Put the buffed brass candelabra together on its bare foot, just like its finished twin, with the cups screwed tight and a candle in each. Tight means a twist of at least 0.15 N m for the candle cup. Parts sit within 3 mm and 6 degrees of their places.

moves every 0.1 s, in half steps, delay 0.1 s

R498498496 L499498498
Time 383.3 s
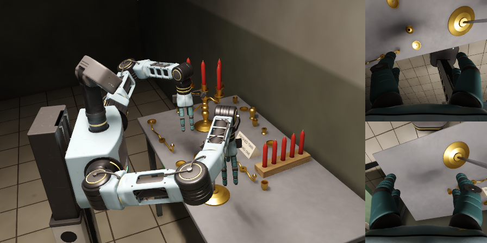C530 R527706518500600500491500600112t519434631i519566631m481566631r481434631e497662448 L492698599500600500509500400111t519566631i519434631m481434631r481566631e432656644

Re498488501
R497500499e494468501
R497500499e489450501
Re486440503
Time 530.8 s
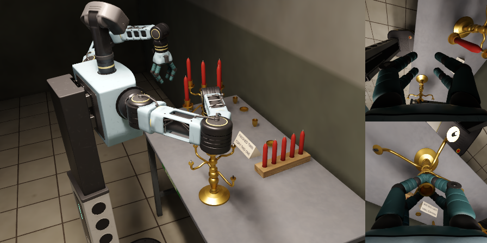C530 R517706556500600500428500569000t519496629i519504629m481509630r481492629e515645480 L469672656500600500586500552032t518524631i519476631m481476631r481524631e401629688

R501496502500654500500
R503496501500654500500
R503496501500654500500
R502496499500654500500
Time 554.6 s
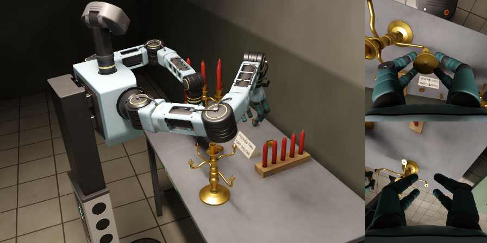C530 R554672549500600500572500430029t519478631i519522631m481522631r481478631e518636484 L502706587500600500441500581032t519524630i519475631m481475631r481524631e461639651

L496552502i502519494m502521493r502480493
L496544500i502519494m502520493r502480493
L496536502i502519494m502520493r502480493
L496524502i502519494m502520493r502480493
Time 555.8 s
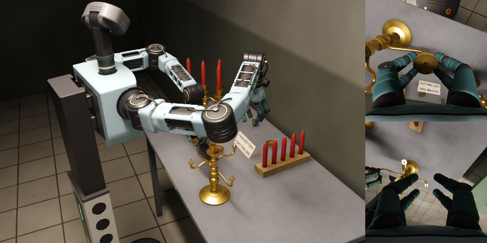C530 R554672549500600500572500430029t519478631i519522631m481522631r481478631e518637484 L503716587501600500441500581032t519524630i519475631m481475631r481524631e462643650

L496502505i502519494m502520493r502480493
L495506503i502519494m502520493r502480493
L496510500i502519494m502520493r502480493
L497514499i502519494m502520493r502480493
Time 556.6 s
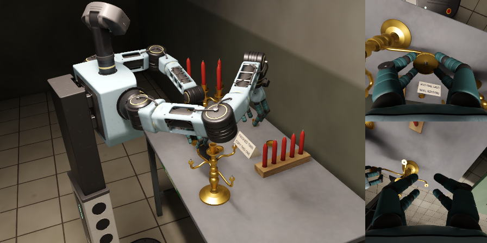C530 R554673550500600500572500431029t519478631i519522631m481522631r481478631e518637484 L503719587501600500441500581032t519524630i519475631m481475631r481524631e462644650

Li502519494m502520493r502480493
Li502519494m502520493r502480493
Li502519494m502520493r502480493
Lt499491498i502515496m502515495r502485495
Lt500497500i501505499m501505499r501495499
Lt500501500i500499500m500499500r500501500
Lt500503500i500497500m500497500r500503500
Lt500505500i500495500m500495500r500505500
Lt500508500i500493500m500493500r500508500
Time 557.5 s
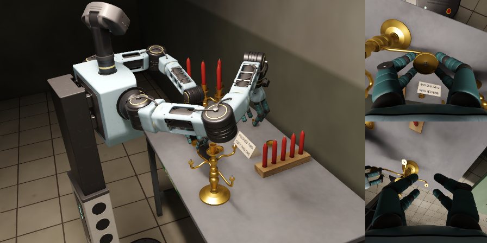C530 R554672549500600500572500430029t519478631i519522631m481522631r481478631e518637484 L502719587501600500441500581038t519526631i519472631m481472631r481527631e462645650

Li500495500m500495500r500506500
Lt500503500
Lt500501500m500499500
hold
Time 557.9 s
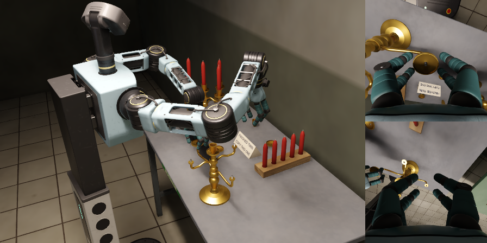C530 R554672549500600500572500431029t519478631i519522631m481522631r481478631e518637484 L502719587501600500441500581049t519533631i519467631m481467631r481533631e462645650

hold
L498480501
L496458502
L494422506
L489392509
L476372522e479436532
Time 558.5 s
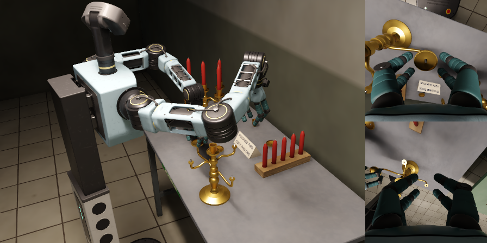C530 R554673549500600500572500430029t519478631i519522631m481522631r481478631e518637484 L502712588501600500441501581050t519533631i519467631m481467631r481533631e461640652

L462368535e469430542
L441382558
L424400574
L409418589
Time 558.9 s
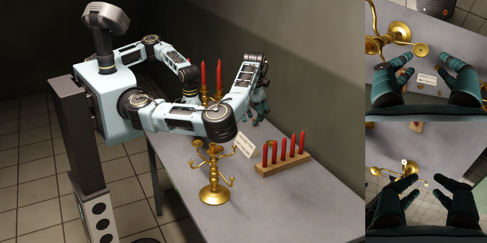C530 R554673549500600500572500430029t519478631i519522631m481522631r481478631e518637484 L497693593502600500441501581050t519533631i519467631m481467631r481533631e454631660

L402430595
L396438598502500504500
L395442599e389482584
L395444599e380486577
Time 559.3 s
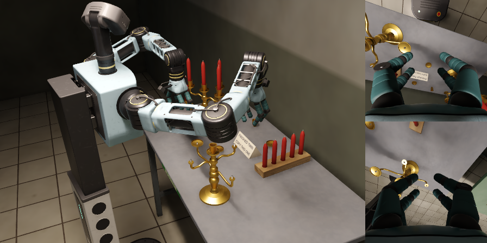C530 R554672550500600500572500431029t519478631i519522631m481522631r481478631e518637484 L482682607502600499441502581050t519533631i519467631m481467631r481533631e439627675

L399446594e376488566
L414454579
L434466562
L458478539
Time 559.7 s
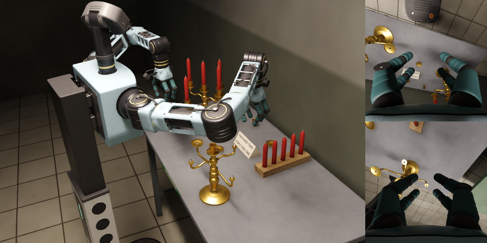C530 R554672550500600500572500430029t519478631i519522631m481522631r481478631e518637484 L468674621502600500441501581050t519533631i519467631m481467631r481533631e422626684

hold
hold
hold
hold
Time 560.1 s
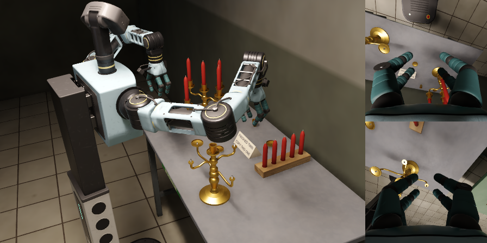C530 R554672550500600500572500430029t519478631i519522631m481522631r481478631e518637484 L465673625501600500441500581050t519533631i519467631m481467631r481533631e418626685

L496500500
B501501499
B506507491
B516518475
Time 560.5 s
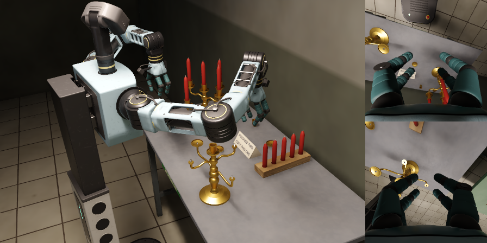C530 R554672549500600500571500430029t519478631i519522631m481522631r481478631e518637485 L465672625500600500442500581050t519533631i519467631m481467631r481533631e419626686

B527529458
L502502512498500501500 B535537447
B538540444
B536538448
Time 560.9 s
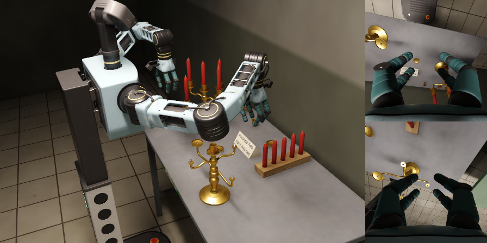C530 R556672550500600500561500421029t519478631i519522631m481522631r481478631e511636490 L478673637500600500453500588050t519533631i519467631m481467631r481533631e440626702

B528530458
B517518474
L491496487
L491496487
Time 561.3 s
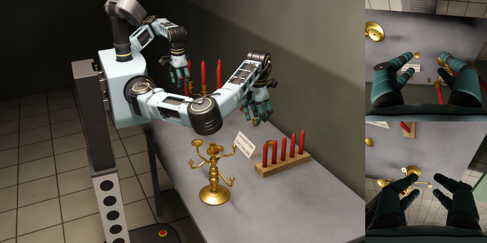C530 R558673549500600500554500416029t519478631i519522631m481522631r481478631e507637493 L487673643500600500461500592050t519533631i519467631m481467631r481533631e456626711

hold
hold
hold
hold
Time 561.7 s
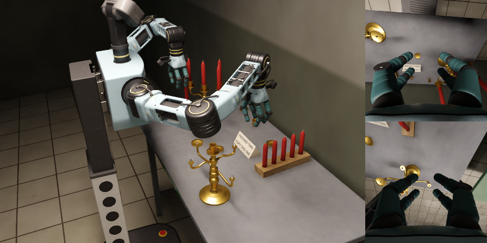C530 R557672548500600500555500416029t519478631i519522631m481522631r481478631e507637493 L487672641500600500460500592050t519533631i519467631m481467631r481533631e455626711

hold
hold
hold
hold
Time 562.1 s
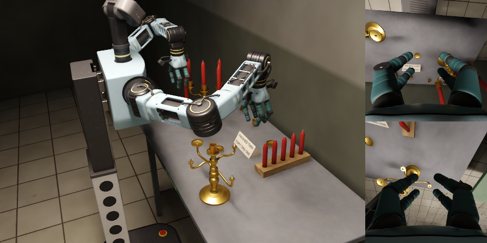C530 R557672548500600500555500416029t519478631i519522631m481522631r481478631e507637493 L486672641500600500460500592050t519533631i519467631m481467631r481533631e455626711

hold
hold
hold
hold
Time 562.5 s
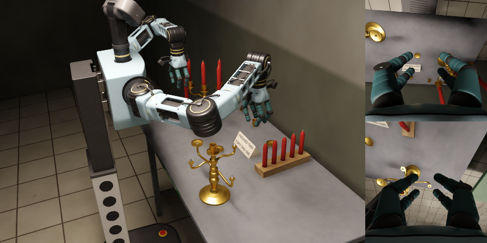C530 R557673549500600500555500416029t519478631i519522631m481522631r481478631e507637493 L487673642500600500460500592050t519533631i519467631m481467631r481533631e455626711

R492510514t500490500i500511500m500511500r500489500
R486522533t500489500
R477544563
R469562588t500497500i500504500
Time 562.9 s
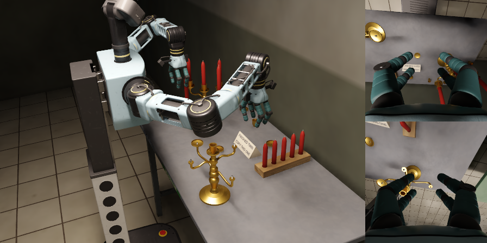C530 R556675552500600500554500416048t519468631i519532631m481532631r481469631e509637494 L487672641500600500460500592050t519533631i519467631m481467631r481533631e455626711

R463576607500498500500
R459584616
R456586620
R455588621e546526571
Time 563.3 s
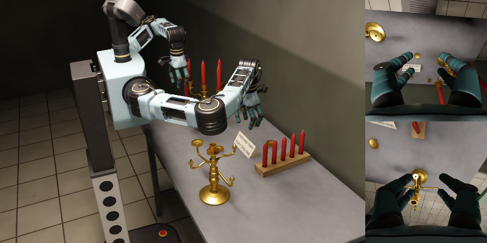C530 R551687569500600499555499417050t519467631i519533631m481533631r481467631e515641502 L487673642500600500460500592050t519533631i519467631m481467631r481533631e455626711

R456588623502498499500e544524581
R457588622
R458588623
R458588623503498501500
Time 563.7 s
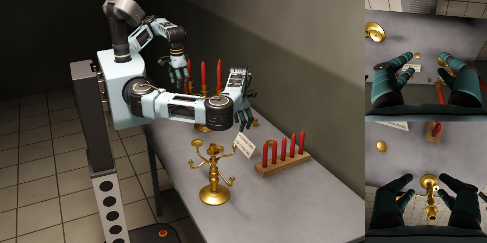C530 R545701587500600499556499417050t519467631i519533631m481533631r481467631e521645515 L487673642500600500460500592050t519533631i519467631m481467631r481533631e455626711

R460588622
R460588622
R462588621502498499500e513540619
R463588623
